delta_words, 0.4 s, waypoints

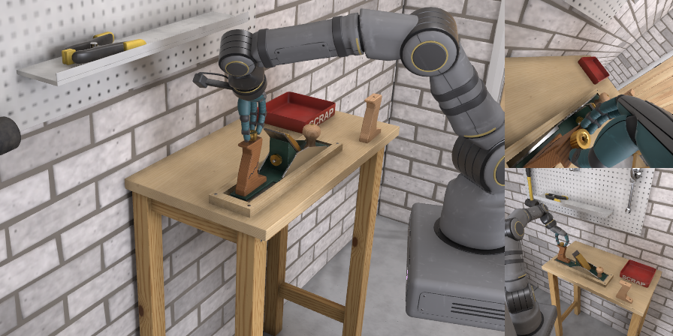R 12 524 1233, -1 100 0, 37 0 93, 30, tips 12 18 104, 20 61 105, 6 61 105. Base. Camera 669, 1 44 90, 100 -3 0

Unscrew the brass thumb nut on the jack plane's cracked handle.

R right 1 down 1 near 1 cw 35 tipright 1 close 1t500500500i501500500 B500500500
